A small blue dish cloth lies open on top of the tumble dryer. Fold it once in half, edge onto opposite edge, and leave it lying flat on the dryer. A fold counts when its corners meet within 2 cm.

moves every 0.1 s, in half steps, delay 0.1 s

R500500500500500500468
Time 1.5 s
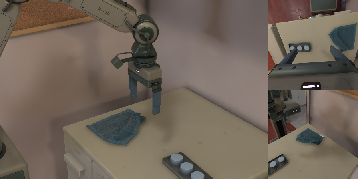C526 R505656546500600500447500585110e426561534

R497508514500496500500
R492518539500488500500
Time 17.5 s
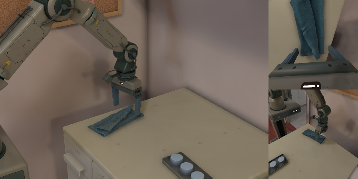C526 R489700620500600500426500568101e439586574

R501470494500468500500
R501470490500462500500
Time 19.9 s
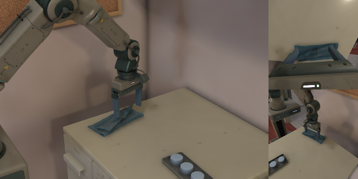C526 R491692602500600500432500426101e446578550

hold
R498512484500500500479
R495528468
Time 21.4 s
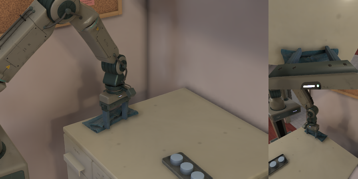C526 R479705604500600500432500426080e446581556

R472496525
R474494523
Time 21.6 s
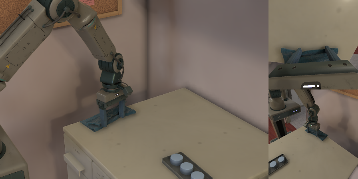C526 R476705606500600500432500426080e445580557

R483496514
hold
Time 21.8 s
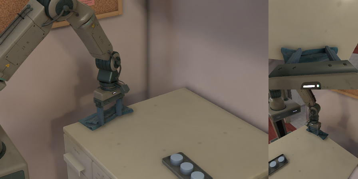C526 R474704609500600500432500426080e443580559

R500500500
hold
hold
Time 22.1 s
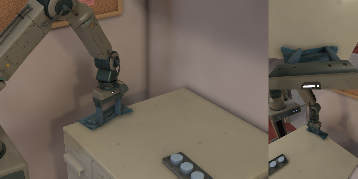C526 R473704609500600500432500426080e443579559

R500504500
R500508502
R498512502
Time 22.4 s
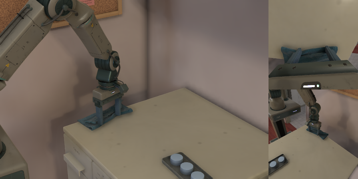C526 R473705609500600500432500426080e443579559

R500512500
R507508493
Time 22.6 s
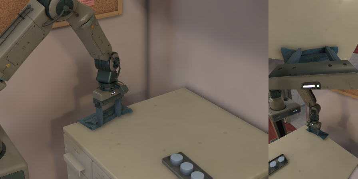C526 R473706609500600500432500426080e443580560

R517506484
R528502477
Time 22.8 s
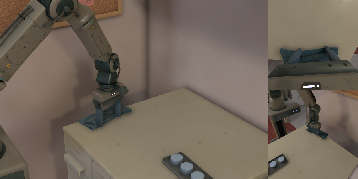C526 R474706609500600500432500426080e444581560

R533502471
R539502466
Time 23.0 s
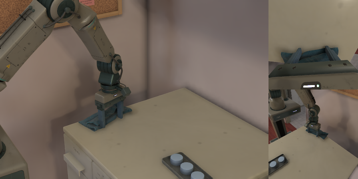C526 R476707607500600500432500426080e445581558

R541502464
R543500464
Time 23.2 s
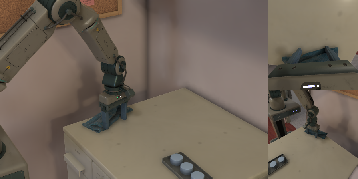C526 R480707603499600500432500426080e447581556

R543500464
R543502466
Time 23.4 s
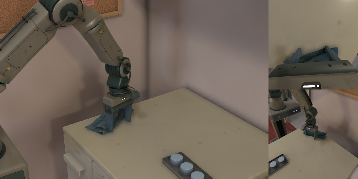C526 R484707600499600500432500426080e448582553

R541502466
R533502473
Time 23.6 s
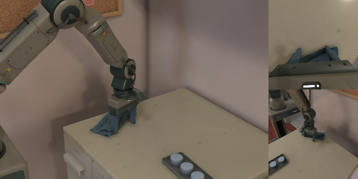C526 R488707596499600500432500426080e450583551

R526502477
R515500486
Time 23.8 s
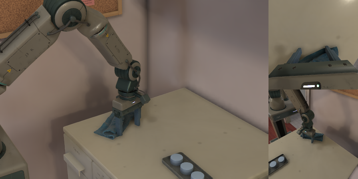C526 R492707593499600500432500426080e452584548

hold
hold
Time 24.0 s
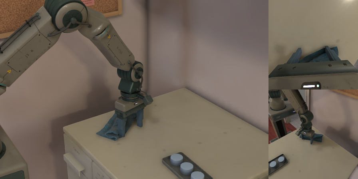C526 R494707591499600500432500427080e452584547

hold
R500494502
R500484502
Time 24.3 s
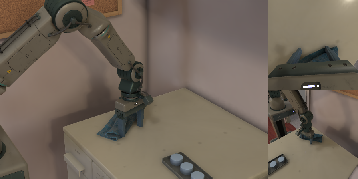C526 R494707591499600500432500426080e452584547

R500468502
R500458500500502500500
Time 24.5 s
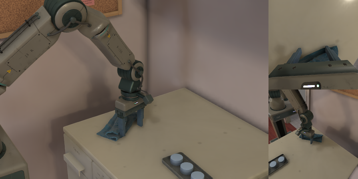C526 R494705591500600500432500426080e452583547

R498460500500514500500
R498468502500526500500
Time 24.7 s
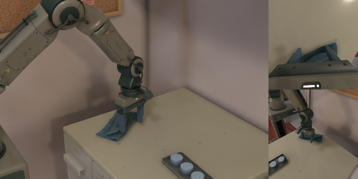C526 R494701592500600500432500427080e450581546

R496476502500534500500
R496476504500538500500
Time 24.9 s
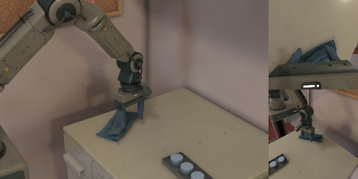C526 R494698592500600500426500433080e448579546

R493480507500538500500
R491482509500538500500
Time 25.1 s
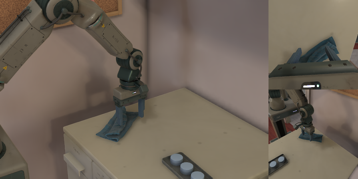C526 R493695592500600500418500443080e446577547

R489486509500538500500
R489488509500540500500
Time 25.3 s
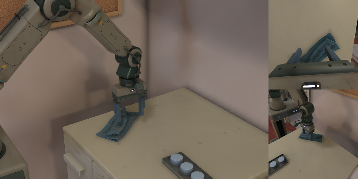C526 R492694593500600500411500454080e444576548

R489490511500540500500
R489492511500540500500
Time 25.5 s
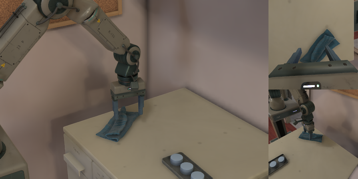C526 R491692594500600500405500467080e442575549

R487496511500538500500
R489498509500538500500
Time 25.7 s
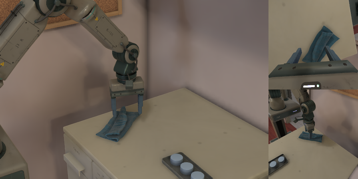C526 R490691595500600500402500481080e441574551

R489500509500538500500
R491500509500540500500
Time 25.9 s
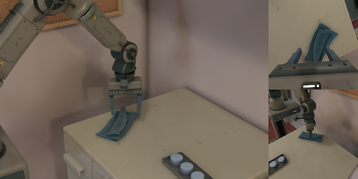C526 R489691596500600500400500494080e439573553

R491500509500538500500
R495502507500538500500
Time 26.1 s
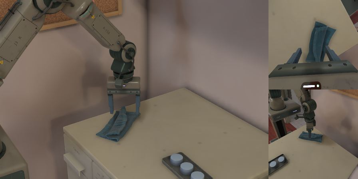C526 R488691597500600500400500508080e438573554

R496502502500536500500
R498504502500532502500
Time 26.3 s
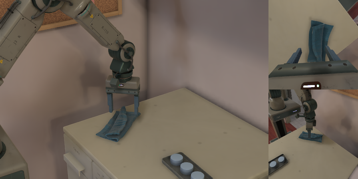C526 R487691598500600500402500522080e437573556

R498502500500520500500
hold
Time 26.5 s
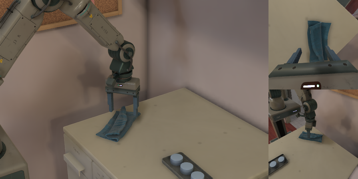C526 R487692598500600500406500533080e437573557

hold
hold
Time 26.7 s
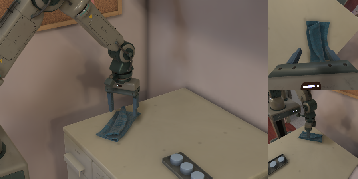C526 R487692598500600500407500537080e436573557

hold
R505500514500498502460
R513502527500496504460
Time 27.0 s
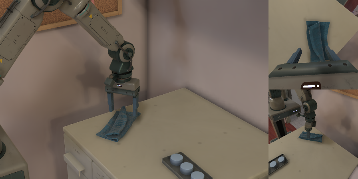C526 R487692598500600500407500536080e436573557

R518506538500494504460
R520512540500492504460
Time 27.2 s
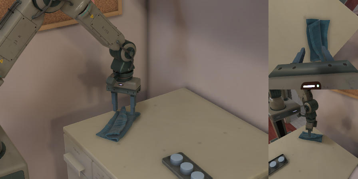C526 R488692600499600500406499535041e438574558

R518518538503490506500
R517526534503488508500
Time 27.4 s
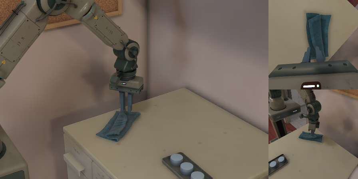C526 R490693605498600500406498533000e440577560

R515536527503484508500
R508542519503482508500
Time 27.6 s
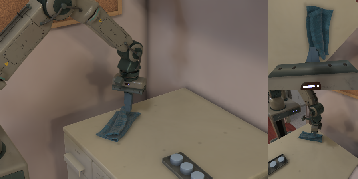C526 R492695608495600501404495529000e444581562

R505544512503482508500
R503538506503484508500
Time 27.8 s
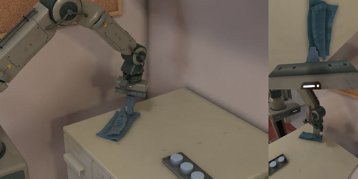C526 R493700610492600501403492523000e447586563

R502530502501486508500
R500522500501490506500
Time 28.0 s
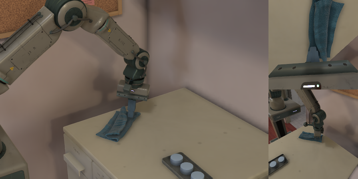C526 R493704611489599502402489517000e450589563

hold
hold
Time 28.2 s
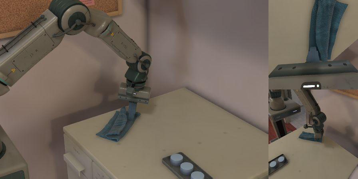C526 R493706611486599501402486513000e452592563

R498504498
hold
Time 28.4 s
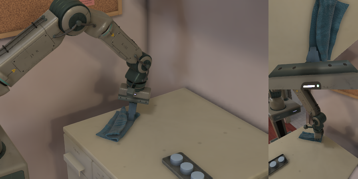C526 R493706611486599502402486512000e452592563

hold
R498500498500500500540
R500498498500500502540
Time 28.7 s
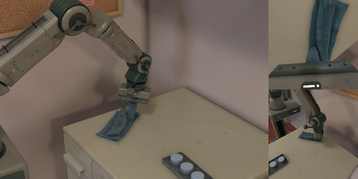C526 R493706611486599502402486512000e452592563

R500496500500500500540
R502500500500500500540
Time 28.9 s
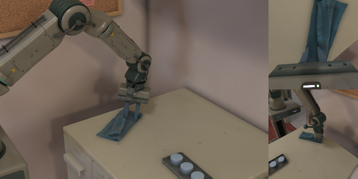C526 R493706611486599502402486512039e452592563

R500500500500500500531
hold
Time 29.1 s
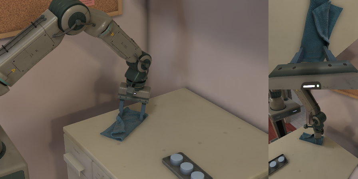C526 R493705611487599502402486512079e452591563

hold
hold
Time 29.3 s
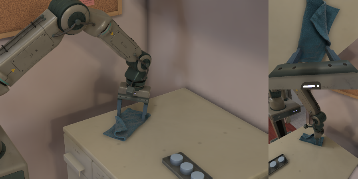C526 R493705611487599502402487512081e452591563

R500504498
R500502498
R500494498
R501480494
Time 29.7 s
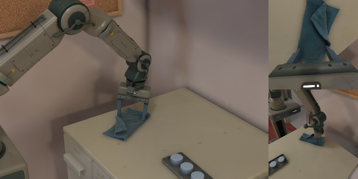C526 R493705611487599502402487512081e452591563

R501462488500494502500
R504448476500488500500
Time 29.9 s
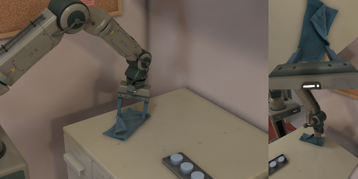C526 R493702611486599502402486512081e451590562

R509446451500482500500
R514456436500480500500
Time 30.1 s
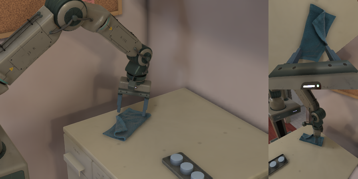C526 R494697608486599501401486507081e450587560

R514476438500480500500
R510494455500482500500
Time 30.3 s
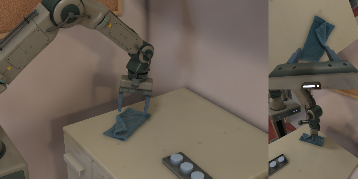C526 R495693601486599500401486499081e449584555

R504502478
hold
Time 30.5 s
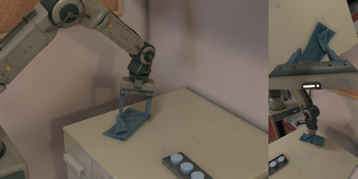C526 R496693597486599500401486493081e449582552

R500500500498500500500
hold
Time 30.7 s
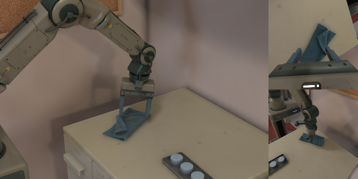C526 R496693597486599499401486493081e449582552

hold
R495510492500500500460
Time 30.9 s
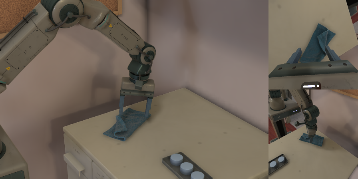C526 R496693597486599499401486493081e449582552

R489520487500500500460
R488534485500500500460
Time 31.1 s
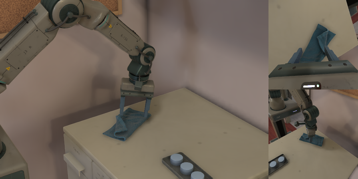C526 R495694596486599499401486493059e449582552

R493544491500500500460
R497548494500500500466
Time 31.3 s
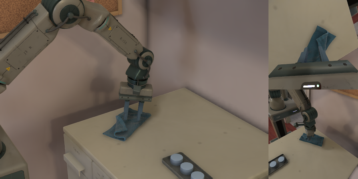C526 R494698595486599499401486493019e450583552

R498542498
R498532498
